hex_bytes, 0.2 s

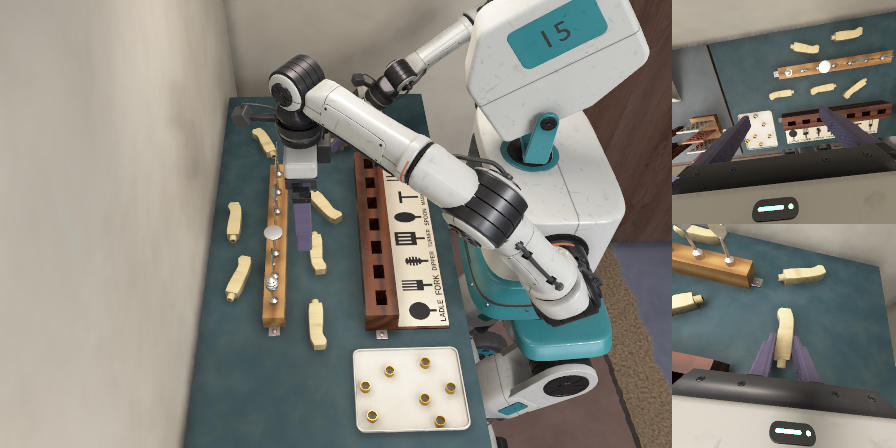R -9 1087 1237, -64 77 -7, -11 0 99, 29. L -52 767 700, 0 100 0, -3 0 100, 128. Base. Camera 1106, 0 75 66, 100 0 0

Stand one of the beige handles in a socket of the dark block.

8737B874E7FD78F800D9C800800800800800800000800800800
